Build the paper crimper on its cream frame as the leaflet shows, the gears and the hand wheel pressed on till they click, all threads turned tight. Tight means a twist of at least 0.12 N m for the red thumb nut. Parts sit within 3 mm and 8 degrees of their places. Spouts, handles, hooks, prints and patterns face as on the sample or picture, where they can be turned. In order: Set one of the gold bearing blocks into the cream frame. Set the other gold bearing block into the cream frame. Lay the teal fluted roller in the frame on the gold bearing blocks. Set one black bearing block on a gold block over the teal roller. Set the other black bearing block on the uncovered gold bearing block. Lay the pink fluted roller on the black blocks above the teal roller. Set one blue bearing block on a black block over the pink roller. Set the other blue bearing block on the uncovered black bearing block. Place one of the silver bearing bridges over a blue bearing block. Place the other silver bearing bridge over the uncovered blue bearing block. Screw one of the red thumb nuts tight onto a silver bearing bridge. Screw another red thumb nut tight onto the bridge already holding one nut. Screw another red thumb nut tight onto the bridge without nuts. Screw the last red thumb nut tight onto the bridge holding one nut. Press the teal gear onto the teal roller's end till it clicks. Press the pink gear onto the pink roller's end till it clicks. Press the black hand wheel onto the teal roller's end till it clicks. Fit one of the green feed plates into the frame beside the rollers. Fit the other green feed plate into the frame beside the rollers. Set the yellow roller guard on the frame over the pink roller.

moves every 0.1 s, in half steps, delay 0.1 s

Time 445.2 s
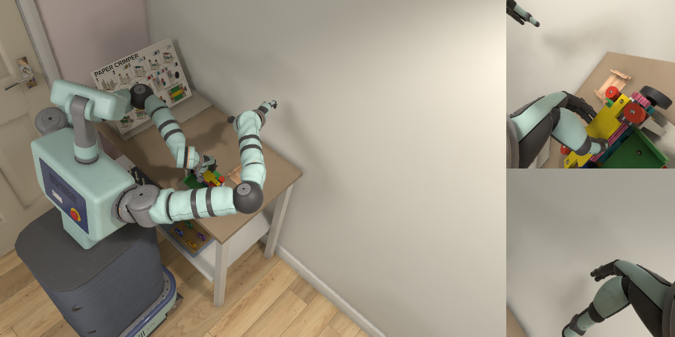C551 R534765522525588541546452575081t513490603i518589604m503590605e513738412 L482813490496600507431502428035t512488605i520440605m505441606e420754527

Lt500493499m500505498
Lt500498500i500501500m500502500
Lt500501500i500499500m500499500
Lt500501500i500498500m500498500
Lt500502500i500498500m500498500
Lt500502500i500497500m500498500
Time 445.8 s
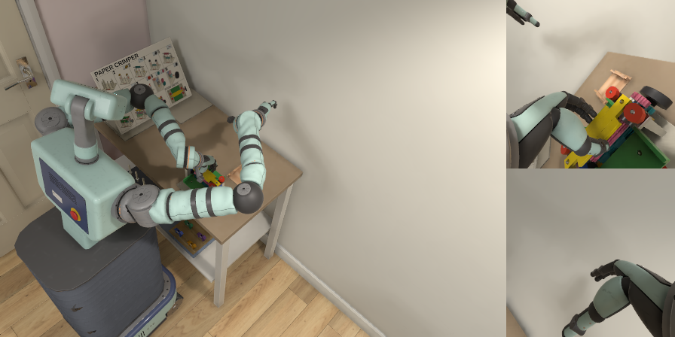C551 R534765522525588541546452575081t513490603i518589604m503590605e513738412 L482813490496600507431502428039t512490605i520438605m505439606e420754527

Lt500505500i500494500m500494500
Lt501502500i500494500m500492499
Lt501500500m500494499
hold
Lt500498500
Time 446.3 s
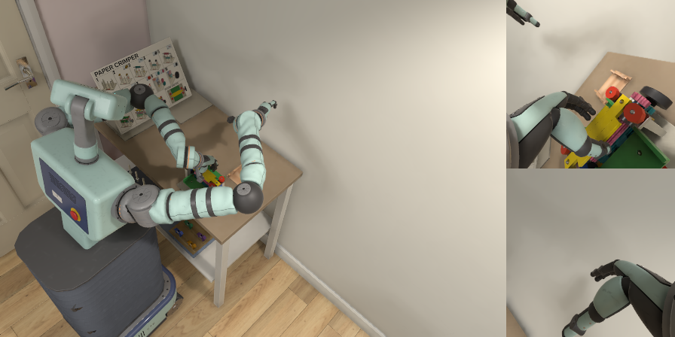C551 R534765522525588541546452575081t513490603i518589604m503590605e513738412 L482812490496600507431502428048t512492605i520432605m506432605e420754527

Li500499500
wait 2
L496474499
L490450500
L461454506e482470523
